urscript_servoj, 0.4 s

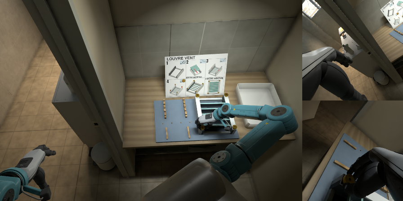R joints 51 112 -87 111 -33 25 98, 288 -491 94, 0 1 -100, 83 56 1, 18, tips 15 29 124, 21 63 125, 4 61 125. L joints 124 37 -48 80 95 -114 17, 434 217 599, 0 0 -100, -82 57 0, 96, tips 15 12 123, 21 -106 124, 4 -106 125. Torso joints 317. Base. Camera 73 108 1216, 43 -38 -82, -71 -70 -4
servoj([0.8851, 1.9461, -1.5152, 1.9347, -0.5720, 0.4393, 1.7147]) # right
rq_move(207) # right
set_thumb([0.015, 0.029, 0.124]) # right
set_index([0.021, 0.063, 0.125]) # right
set_middle([0.004, 0.061, 0.125]) # right
servoj([2.1669, 0.6376, -0.8321, 1.3879, 1.6579, -1.9964, 0.3052]) # left
rq_move(0) # left
set_thumb([0.015, 0.012, 0.123]) # left
set_index([0.021, -0.106, 0.124]) # left
set_middle([0.004, -0.106, 0.125]) # left
set_torso([0.317])
set_base([0.000, 0.000, 0.0000])

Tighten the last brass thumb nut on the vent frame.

servoj([0.4191, 2.0474, -1.2771, 2.2178, -0.2960, -0.2632, 2.0794]) # right
rq_move(251) # right
set_thumb([0.018, 0.057, 0.114]) # right
set_index([0.020, 0.044, 0.118]) # right
set_middle([0.005, 0.052, 0.122]) # right
servoj([2.1710, 0.6338, -0.8329, 1.3840, 1.6572, -1.9979, 0.3058]) # left
set_torso([0.316])
set_base([0.000, 0.000, -0.0001])
